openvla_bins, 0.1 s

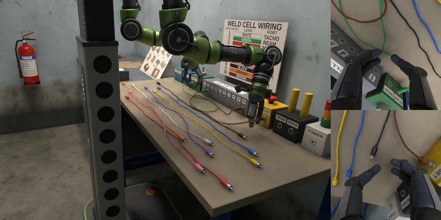R 329 42 926, 1 91 41, 56 -34 76, 22, tips 0 -20 146, 12 19 147, -12 19 147. L 152 -138 1332, 17 94 28, -89 3 46, 21, tips 0 20 145, 12 -18 147, -12 -19 147. Base. Camera 436, 2 -93 -37

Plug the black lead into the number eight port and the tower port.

126 129 129 129 136 130 43 128 128 128 128 128 128 128 128 128 117 122 142 128 116 124 43 128 128 128 128 128 128 128 128 128 128 128 128
